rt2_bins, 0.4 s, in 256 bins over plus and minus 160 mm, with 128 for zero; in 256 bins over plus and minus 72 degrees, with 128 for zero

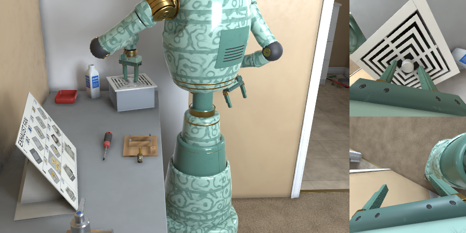R 12 -276 799, -29 -20 -94, -1 98 -21, 110. L 374 153 918, 1 0 -100, 94 34 1, 55. Base. Camera -1226 1262 1579, 68 -60 -41, -66 -75 2

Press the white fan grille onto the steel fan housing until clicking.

0 128 128 128 128 128 128 0 127 128 189 128 128 128 127 128 128 128
